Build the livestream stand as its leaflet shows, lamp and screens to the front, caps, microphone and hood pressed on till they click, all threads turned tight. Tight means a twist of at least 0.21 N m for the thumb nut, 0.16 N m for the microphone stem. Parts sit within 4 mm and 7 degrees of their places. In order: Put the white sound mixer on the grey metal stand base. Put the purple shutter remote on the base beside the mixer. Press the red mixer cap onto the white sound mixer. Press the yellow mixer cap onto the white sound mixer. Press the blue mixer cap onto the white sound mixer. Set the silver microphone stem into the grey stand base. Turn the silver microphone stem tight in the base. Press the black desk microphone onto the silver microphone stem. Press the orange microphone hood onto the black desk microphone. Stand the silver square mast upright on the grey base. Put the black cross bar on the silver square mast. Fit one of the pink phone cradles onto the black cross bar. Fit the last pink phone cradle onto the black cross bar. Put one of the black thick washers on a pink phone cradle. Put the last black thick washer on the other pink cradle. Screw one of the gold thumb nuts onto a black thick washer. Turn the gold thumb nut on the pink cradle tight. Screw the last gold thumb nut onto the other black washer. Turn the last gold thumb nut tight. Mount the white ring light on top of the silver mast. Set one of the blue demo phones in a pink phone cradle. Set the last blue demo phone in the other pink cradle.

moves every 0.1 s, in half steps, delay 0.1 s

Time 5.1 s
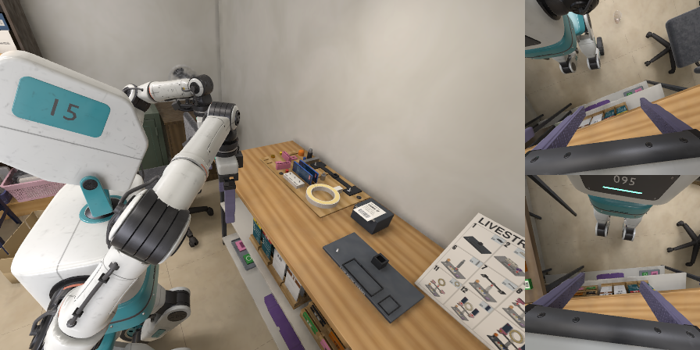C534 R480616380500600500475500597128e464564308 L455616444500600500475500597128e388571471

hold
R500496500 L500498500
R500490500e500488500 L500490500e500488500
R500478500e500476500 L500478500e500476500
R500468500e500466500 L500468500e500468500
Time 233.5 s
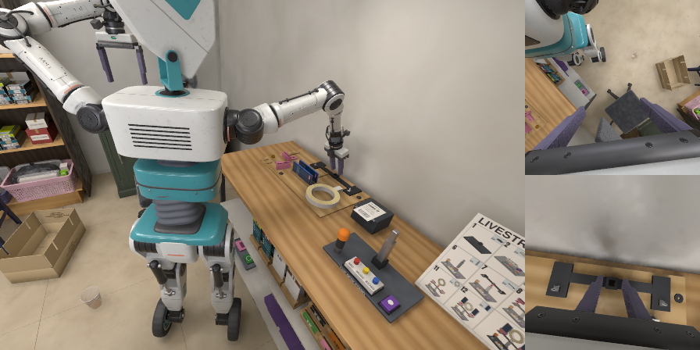C534 R614670515530594516547500412044e563555458 L367565505500600500400500504128e322520449

R500526500
hold
hold
R500500500
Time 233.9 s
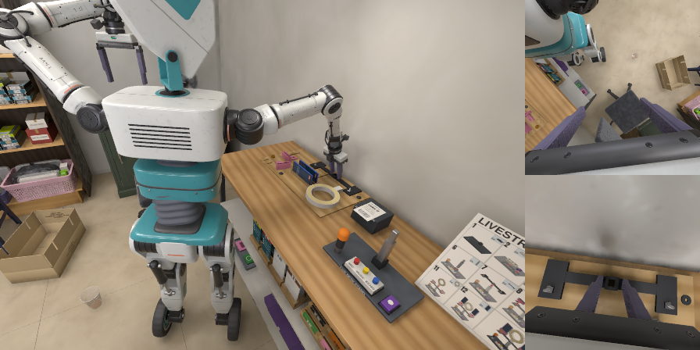C534 R614675515530594516547500412044e563559460 L367565505500600500400500504128e322520449

R498500499500500500476
hold
hold
hold
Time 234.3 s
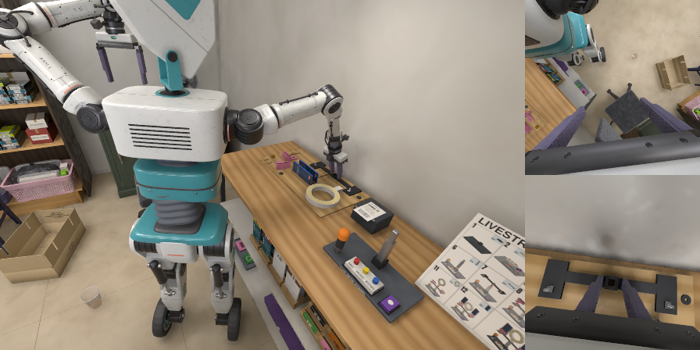C534 R614675515530594516547500412042e563559460 L367565505500600500400500504128e322520449

hold
hold
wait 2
R500484500
R501464498
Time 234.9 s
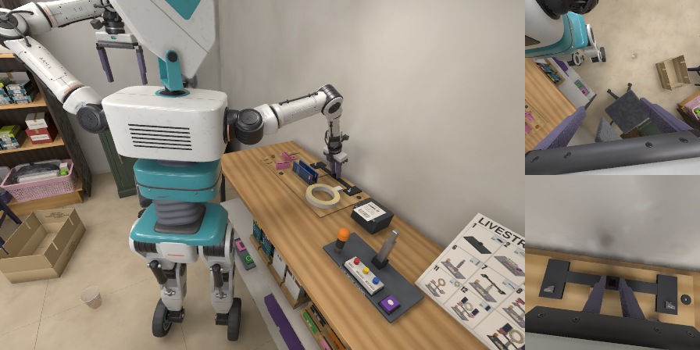C534 R614675515530594516547500412030e563559460 L367565505500600500400500504128e322520449

R499440490500498500500
R501424477500496500500
R502420461499494502500
R503424447497494501500
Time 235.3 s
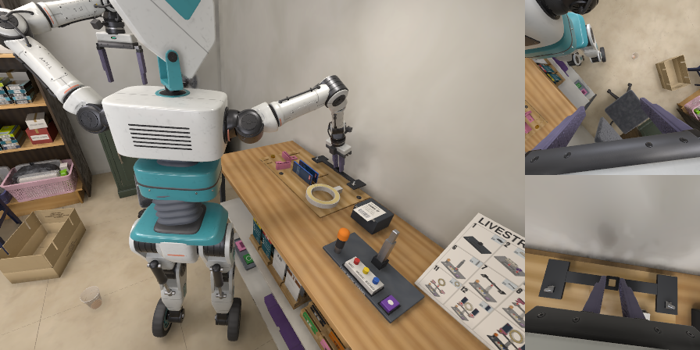C534 R614661511529594517549501413030e564550454 L367565505500600500400500504128e322520449

R505426441498494499500
R505424441498492499500
R504424438499492502500
R504424438499492502500
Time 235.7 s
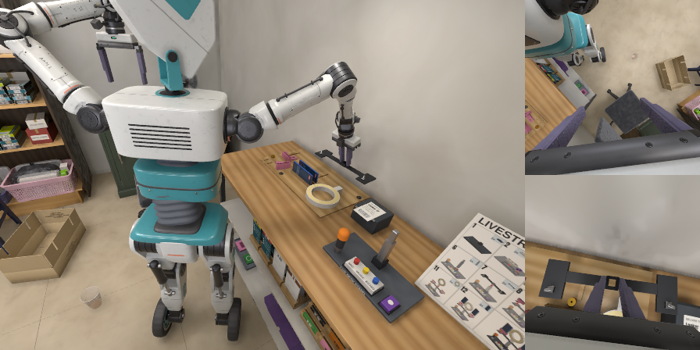C534 R615644499528594519554500416030e562537438 L367565505500600500400500504128e322520449

R504424438498492499500
R505426441498494499500
R504430446497494501500
R504438450499494502500
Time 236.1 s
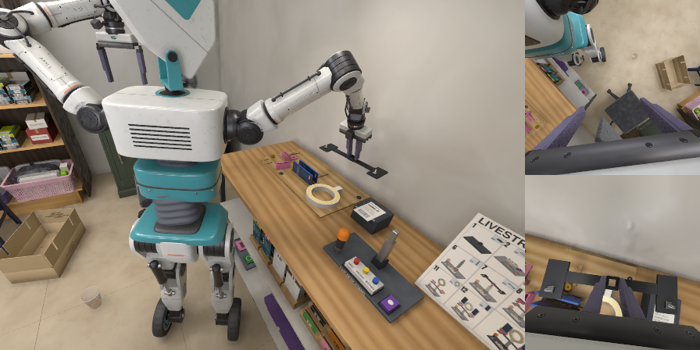C534 R616628485527594520559500419030e557528422 L367565505500600500400500504128e322520449

R503454462500496500500
R504470476
R502484489498498499500
hold
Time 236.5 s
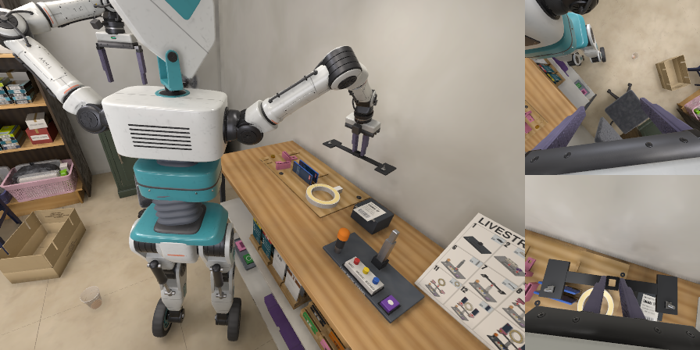C534 R617619478526594521561500421030e553525413 L367565505500600500400500504128e322520449

hold
hold
B500500496
B500500484
B500500467
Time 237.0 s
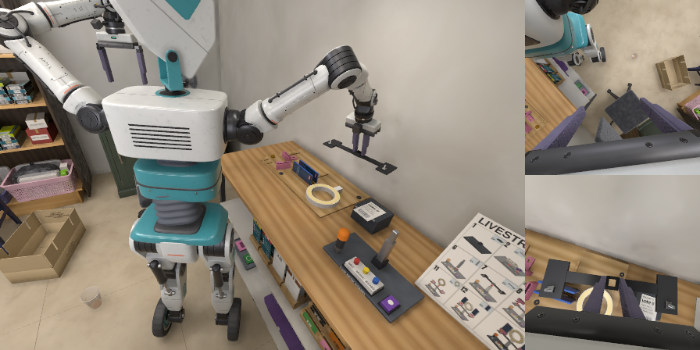C534 R617619477527594520561500421030e553525412 L367565505500600500400500504128e322520449

R502500497 L502500501 B500500452
B500500442
R499498497 B500500437
L500500500 B500500436
